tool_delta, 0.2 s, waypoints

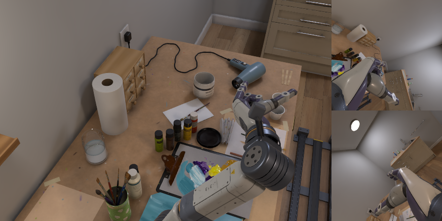R 515 472 555, -68 0 73, 73 -5 68, 96, tips 15 -12 123, 21 106 124, 4 106 125, -13 107 122, -28 104 102. L 223 501 573, 64 -7 76, 71 -32 -63, 71, tips 15 12 123, 16 -105 124, 6 -43 76, -10 -40 69, -22 -38 62. Camera 1012, -1 70 71, 100 1 0

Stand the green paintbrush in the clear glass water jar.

R500500500 L464470548485485512470t500479494i500523489m500500499r500499497l500499497
